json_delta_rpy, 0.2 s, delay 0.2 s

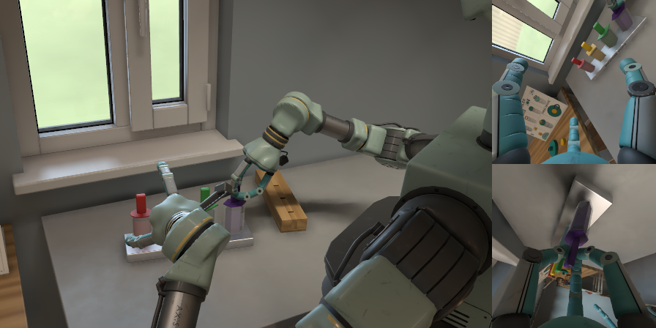R 565 -138 139, 31 44 -85, -78 62 4, 5, tips 0 -14 145, 5 7 143, -4 7 143. L 494 159 258, 77 -52 -37, -64 -64 -43, 142, tips 0 82 147, 71 -41 147, -71 -41 147. Base. Camera -61 692 759, 52 -72 -46, -79 -61 6

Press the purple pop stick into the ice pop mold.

{"right": {"position": {"x": 0.7, "y": 0.6, "z": 6.3}, "grip": 0.31}, "left": {"position": {"x": 0.5, "y": 0.1, "z": -0.2}}}
